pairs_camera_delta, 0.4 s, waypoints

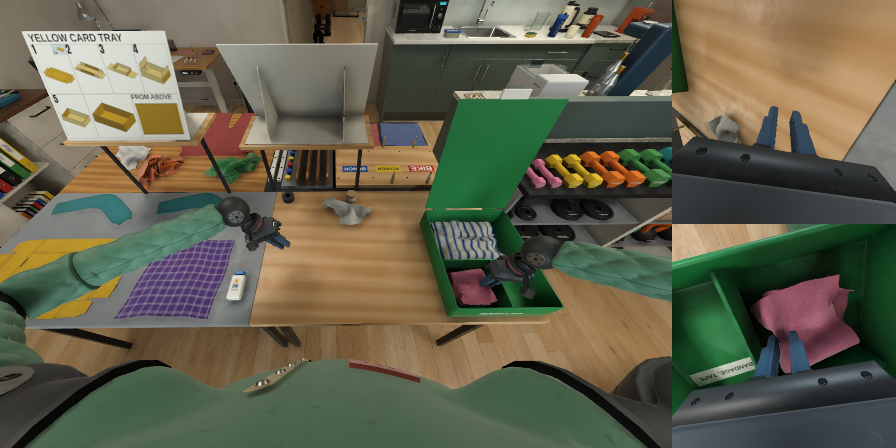R 505 200 752, -18 60 78, -98 -11 -14, 15. L -182 72 783, 54 52 67, -84 32 43, 18. Base. Head 0 52. Camera 763, 0 -61 -79

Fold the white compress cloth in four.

R: position x=-22 y=-61 z=-59 rotation rx=+0.0 ry=+3.6 rz=-2.7 | L: position x=+0 y=+0 z=+0 | base forward=+0 left=+0 turn_left=+0.0 | head pan=-0.1 tilt=-0.1
